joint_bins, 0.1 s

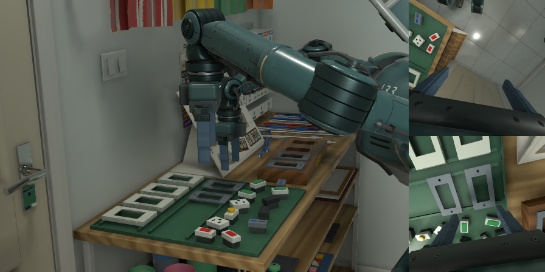R joints 110 63 -120 100 -82 78 52, 450 -349 919, -1 0 -100, -30 -95 0, 76. L joints 116 42 -92 92 -70 104 -128, 462 207 1122, 0 0 -100, 0 100 0, 110. Torso joints 369. Base. Camera 373 1166 1396, 9 -96 -26, -100 -9 -3

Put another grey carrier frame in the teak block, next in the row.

125 115 129 119 132 125 131 176 128 128 128 128 128 128 128 255 127 128 128 128
